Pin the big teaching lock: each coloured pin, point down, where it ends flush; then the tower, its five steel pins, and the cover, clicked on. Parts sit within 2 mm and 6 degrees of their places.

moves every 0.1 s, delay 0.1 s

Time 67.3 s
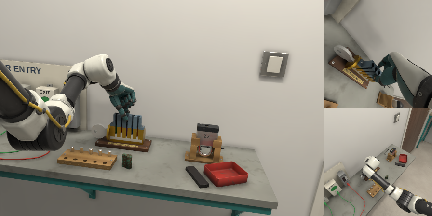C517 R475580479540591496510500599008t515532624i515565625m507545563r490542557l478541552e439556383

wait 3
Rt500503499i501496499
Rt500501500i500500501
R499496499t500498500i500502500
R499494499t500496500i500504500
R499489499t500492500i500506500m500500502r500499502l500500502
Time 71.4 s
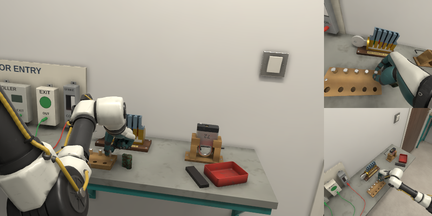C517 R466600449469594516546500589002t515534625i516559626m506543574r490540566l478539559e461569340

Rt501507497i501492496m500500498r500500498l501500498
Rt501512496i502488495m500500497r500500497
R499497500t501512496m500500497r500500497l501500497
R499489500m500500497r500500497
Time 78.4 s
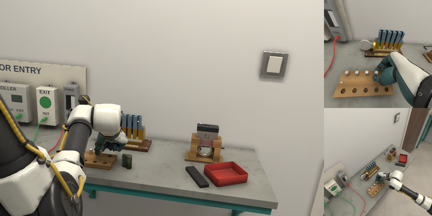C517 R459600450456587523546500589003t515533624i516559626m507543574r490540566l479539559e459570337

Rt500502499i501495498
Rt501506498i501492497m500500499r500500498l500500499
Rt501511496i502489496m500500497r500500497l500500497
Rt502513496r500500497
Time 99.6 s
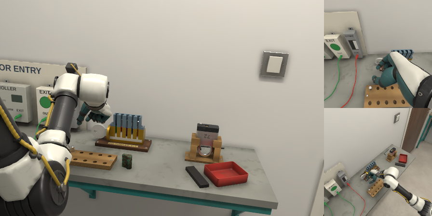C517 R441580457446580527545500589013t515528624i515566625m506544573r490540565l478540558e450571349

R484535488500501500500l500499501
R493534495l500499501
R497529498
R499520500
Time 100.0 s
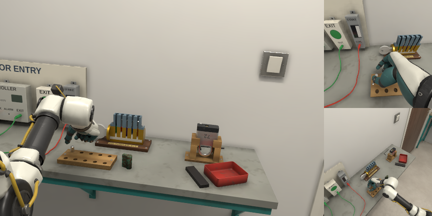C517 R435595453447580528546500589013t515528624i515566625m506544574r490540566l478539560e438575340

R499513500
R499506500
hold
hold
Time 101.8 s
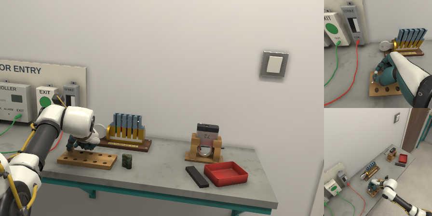C517 R435600453447580528546500589004t515533624i516559626m506544574r490540566l478539560e437575339

Rt500499500i500498500
Rt500504498i500495498m500500499l500500499
Rt501509497i501492497m500500497r500500497l501500497
Rt501512496i502490496
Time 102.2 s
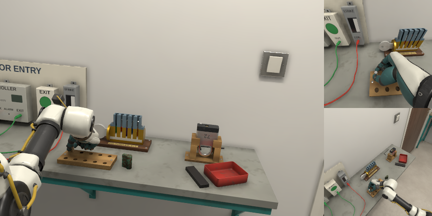C517 R435600453447580528546500589002t515533624i516557625m506544574r490540566l478539559e437575339

R499494499t501511497m500500497r500500497l501501497
R499485499m500500497r500500497l501501497
R501475501m500500497
R504464505500499500500m500500497r500500497l500500498
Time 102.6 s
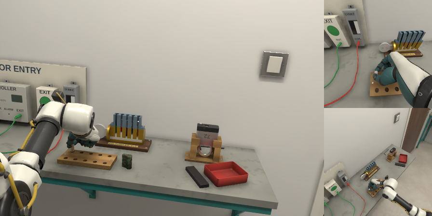C517 R435597453447580528546500589001t515535624i517557625m506544570r490540561l479540555e438575339

R511459510500498500500
R518459517500498500500m500500497r500501497l500500498
R525464524500498500500
R530468529500497500500m500500497r500501498l500501498
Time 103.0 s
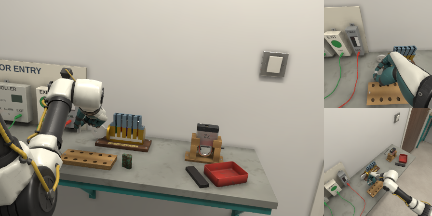C517 R441580458446580527544500590001t515535624i517557625m507544566r490541558l479540553e446573347

R533474530500497500500
R534476531500498500500m500501498r500501499
R531480528500498500500
R528483525
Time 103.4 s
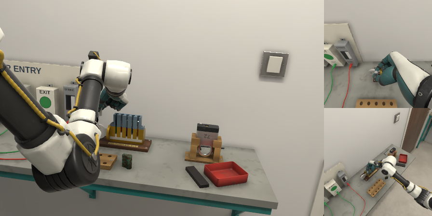C517 R456570471445580524541501591001t515535624i517557625m507545564r490542557l478541552e461563361

R524490522m500500499r499501499l500501499
R519498518
R513504511
R506507504501500499500
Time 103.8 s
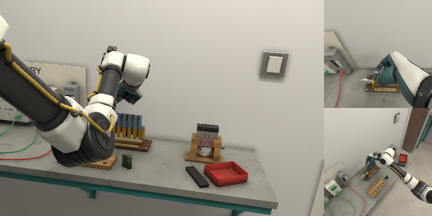C517 R466568480444580523540501592001t515535624i517557625m507545563r490542556l478542551e466556370

R501507500
hold
hold
hold
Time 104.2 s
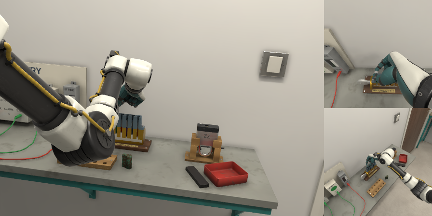C517 R468571481445580524540500592001t515535624i517557625m507545563r490542556l478542551e466555371

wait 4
R498498498
R498499497
R499500498
R499501499
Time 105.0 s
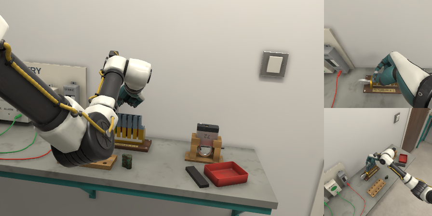C517 R467571480445580524540500592001t515535624i517557625m507545563r490542556l478542551e466556370

R499503499t502511497r500501500
R499505499
R499507499
R499507499
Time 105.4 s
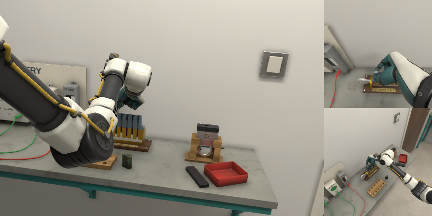C517 R467573481445580524540500592001t516535624i517557625m507545563r490543556l478542551e466556370

R499504499
hold
R498498499
hold
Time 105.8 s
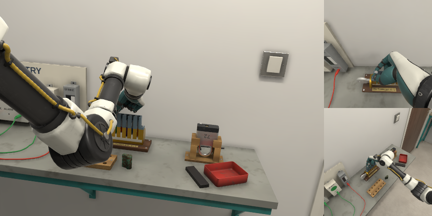C517 R467575481445580524540500592001t516535624i517557625m507545563r490543556l478542551e465557370

Rt501508498i501492498
R499497499t500502499i500497499
Rt500499500i500501500
R499495499t500497500i500503500
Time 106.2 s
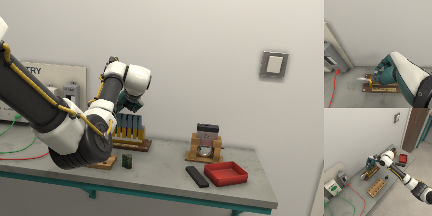C517 R467575481445580524540500592002t516534624i516558625m507545563r490543556l478542551e465557370

R499494498t500495500i500505500
R501489496t500483500i499518500m500499505r500498503l500498504
R504486491t500483500i499518500m500499504r500499503l500499503
R513488478500503499500t500488500m500499508r500498507l501498506
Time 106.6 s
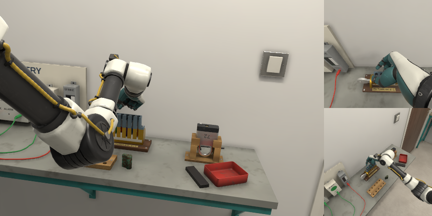C517 R468572480445580524540500592019t515523624i516570626m507544565r490542558l478540553e466556370

R522493464499507499500m500499507r500500504l501500503
R526500455499512498500m500500506r500500504l500500503
R528505451499516497500r500500502l500500502
R527508452498518497500r500500502
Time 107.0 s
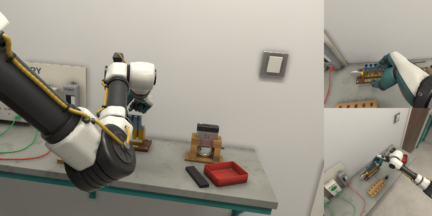C517 R477571464451582530552500585031t515515624i515578625m507543573r490541563l478540557e478556354

R527508456497518498500
R529509461497519498500r500499501l501500501
R532510465497519497500
R535511470497519497500r500499501
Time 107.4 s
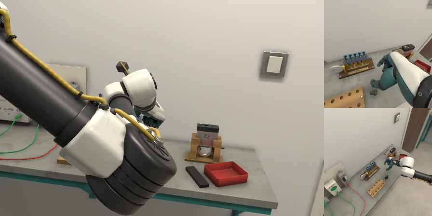C517 R490576446464585539574500568031t515515624i515578625m507544574r490541565l479539559e493546331

R540512475497519498500
R546514484497518498500
R548516492497517498500
R545519496498513499500
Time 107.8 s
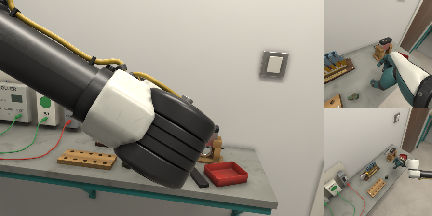C517 R509582436478587543589500546031t515515624i515578625m507544574r490540566l479540559e503531323

R537521497499508500500
R524523498499504499500
R511524499
R503520500
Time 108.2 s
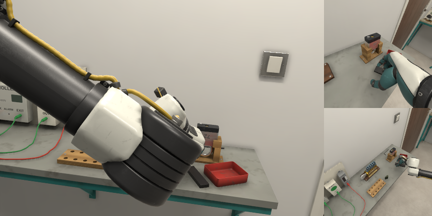C517 R523592435483588544593500536031t515515624i515578625m507544574r490540566l479540559e500537324

R499514500
R499506500
hold
hold
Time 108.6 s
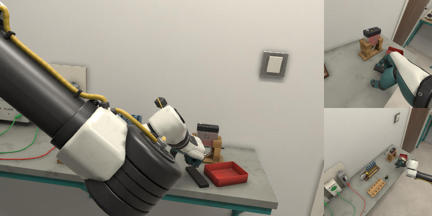C517 R524597435483588544593500536031t515515624i515578625m507544574r490540566l479540559e494545325

hold
hold
hold
R498499501
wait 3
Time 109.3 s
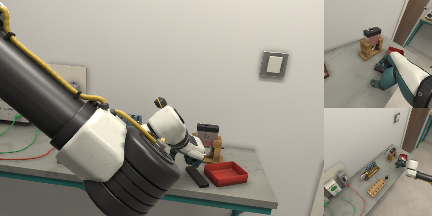C517 R524597435483588544593500536031t515515624i515578625m507544574r490540566l479540559e494545325

R506498505495501498500
R512499509489502496500
R514500511485503494500
R513502511484503494500
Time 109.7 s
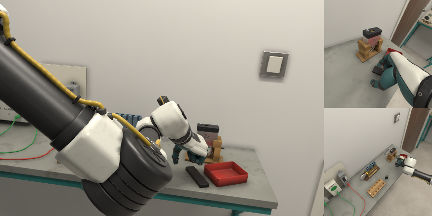C517 R528598437487593534594500534031t515515624i515578625m507544574r490540566l479540559e492548330

R509508509488502495500
R505514506493501497500
R503515502
R501510499499501499500
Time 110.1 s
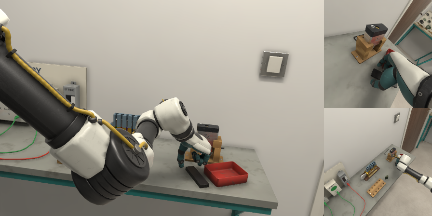C517 R532603440493598520595501532031t515515624i515578625m507544574r490540566l479540559e484554344

R499505498
hold
hold
hold
Rt500505500i500495500
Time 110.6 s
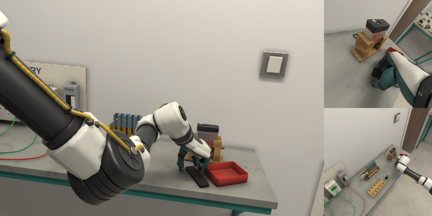C517 R532605439493598519595500531031t515515624i515578625m507544574r490540566l479540559e482556346

hold
Ri500495500
Rt500504500i500495500
Ri500495500
